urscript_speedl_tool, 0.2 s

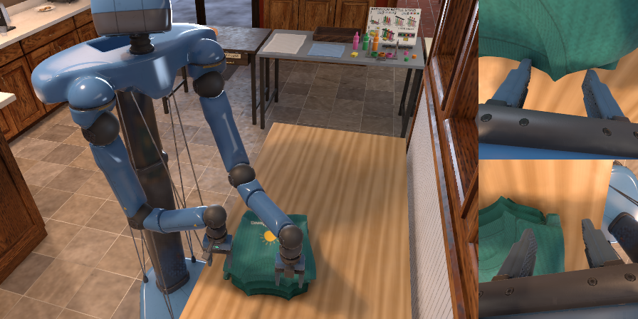R -115 1098 914, 0 100 0, -99 0 15, 60. L 123 1150 865, 0 100 0, 99 0 -15, 68. Base. Camera 2034, -3 58 81, 100 4 0

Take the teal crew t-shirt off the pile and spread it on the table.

speedl(in_tool([0.000, 0.000, 0.000, 0.00, 0.00, 0.00]), a=5) # right
rq_move(93) # right
speedl(in_tool([0.000, 0.000, 0.050, 0.00, 0.00, 0.00]), a=5) # left
rq_move(72) # left
set_base([0.000, 0.000, 0.00])
